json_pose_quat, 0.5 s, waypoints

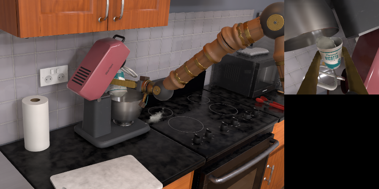R 1024 198 263, 99 8 -15, -4 97 24, 87. Camera -183 1186 806, 66 -66 -36, -68 -73 8
{"arm": {"position": [1.024, 0.198, 0.263], "rotation": [0.645, 0.063, 0.754, 0.107], "gripper": 0.087}}

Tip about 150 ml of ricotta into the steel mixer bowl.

{"arm": {"rotation": [0.644, 0.063, 0.755, 0.107], "gripper": 0.076}}
